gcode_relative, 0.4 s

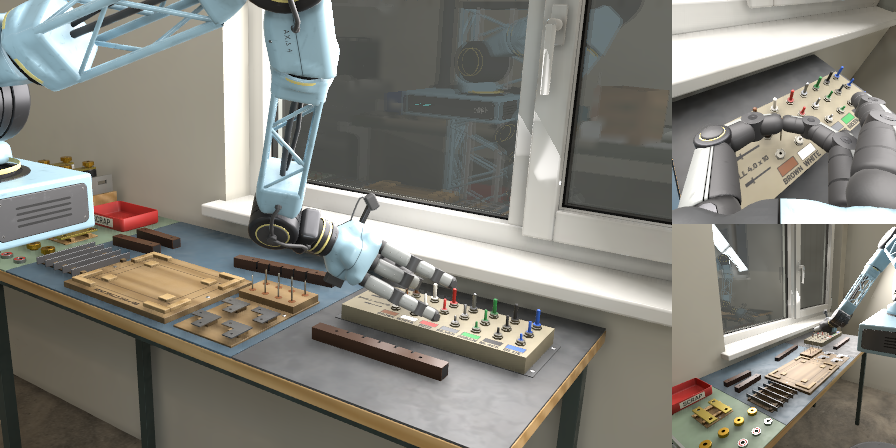R 590 -430 82, 67 -57 -46, -62 -78 6, 0, tips 0 -13 158, 30 96 176, 0 6 160, -30 95 176. Camera -449 -945 509, 80 53 -27, 55 -83 2

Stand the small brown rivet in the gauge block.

G91 G1 X-12.8 Y6.9 Z-6.1 A0.0 B-0.7 C0.0 S0.3
M100 (index) 0.0 6.1 -3.7
M100 (ring) 0.0 6.1 -3.8
